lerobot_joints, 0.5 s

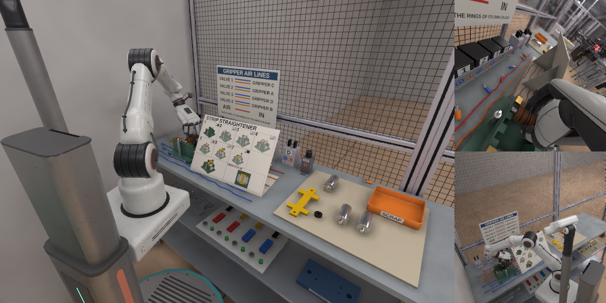R joints -25 34 86 -54 100 107, 601 147 111, 2 10 -100, -27 -96 -10, 31, tips 22 42 176, 34 94 178, 9 94 178, -14 58 82, -31 58 74. Torso joints 571. Base. Camera -408 -561 640, 80 39 -45, 43 -90 -2
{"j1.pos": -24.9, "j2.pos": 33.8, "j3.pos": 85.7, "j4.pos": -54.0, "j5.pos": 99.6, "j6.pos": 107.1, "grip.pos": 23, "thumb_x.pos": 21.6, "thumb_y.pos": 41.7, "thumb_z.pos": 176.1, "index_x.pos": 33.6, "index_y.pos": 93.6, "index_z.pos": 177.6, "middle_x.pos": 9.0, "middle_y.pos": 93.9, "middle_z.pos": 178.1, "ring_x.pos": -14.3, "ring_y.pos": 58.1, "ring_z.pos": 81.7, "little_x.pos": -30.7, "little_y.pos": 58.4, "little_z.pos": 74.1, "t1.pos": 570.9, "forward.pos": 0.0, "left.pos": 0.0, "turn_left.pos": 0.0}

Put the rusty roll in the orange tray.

{"j1.pos": -26.7, "j2.pos": 24.1, "j3.pos": 85.7, "j4.pos": -61.8, "j5.pos": 114.7, "j6.pos": 97.8, "grip.pos": 12, "thumb_x.pos": 26.3, "thumb_y.pos": 85.3, "thumb_z.pos": 157.7, "index_x.pos": 30.5, "index_y.pos": 69.9, "index_z.pos": 169.7, "middle_x.pos": 7.8, "middle_y.pos": 70.2, "middle_z.pos": 167.9, "ring_x.pos": -14.3, "ring_y.pos": 60.3, "ring_z.pos": 79.1, "little_x.pos": -30.5, "little_y.pos": 59.1, "little_z.pos": 72.9, "t1.pos": 571.2, "forward.pos": 0.2, "left.pos": 0.0, "turn_left.pos": 0.0}
